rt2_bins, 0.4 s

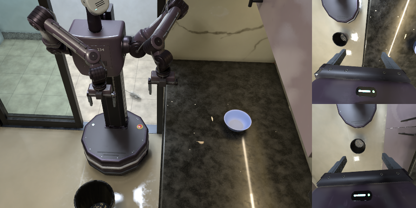R 370 66 998, 0 0 -100, 0 100 0, 110. L 352 372 1082, 0 0 -100, 0 100 0, 110. Camera 1419 399 2140, -68 -4 -73, -6 100 0

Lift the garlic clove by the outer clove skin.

0 128 128 116 128 128 128 0 128 128 115 128 128 128 0
